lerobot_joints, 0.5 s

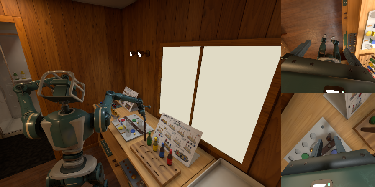R joints 105 2 108 92 -107 -57 8, 365 -601 175, -3 -26 -97, -99 13 0, 38. L joints 136 30 -104 94 -50 98 -118, 400 116 435, 0 0 -100, 0 -100 0, 110. Torso joints 468. Base. Camera -795 -366 893, 93 -15 -34, -16 -99 0
{"right_j1.pos": 104.6, "right_j2.pos": 2.4, "right_j3.pos": 107.7, "right_j4.pos": 92.0, "right_j5.pos": -106.7, "right_j6.pos": -56.9, "right_j7.pos": 8.4, "right_grip.pos": 35, "left_j1.pos": 136.2, "left_j2.pos": 30.3, "left_j3.pos": -104.5, "left_j4.pos": 94.2, "left_j5.pos": -50.2, "left_j6.pos": 97.6, "left_j7.pos": -118.5, "left_grip.pos": 100, "t1.pos": 468.1, "forward.pos": 0.0, "left.pos": 0.0, "turn_left.pos": 0.0}

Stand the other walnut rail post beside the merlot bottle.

{"right_j1.pos": 102.5, "right_j2.pos": 3.1, "right_j3.pos": 109.4, "right_j4.pos": 91.7, "right_j5.pos": -104.4, "right_j6.pos": -55.1, "right_j7.pos": 7.5, "right_grip.pos": 35, "left_j1.pos": 136.2, "left_j2.pos": 30.3, "left_j3.pos": -104.5, "left_j4.pos": 94.2, "left_j5.pos": -50.2, "left_j6.pos": 97.6, "left_j7.pos": -118.5, "left_grip.pos": 100, "t1.pos": 468.1, "forward.pos": 0.1, "left.pos": 0.1, "turn_left.pos": 0.0}
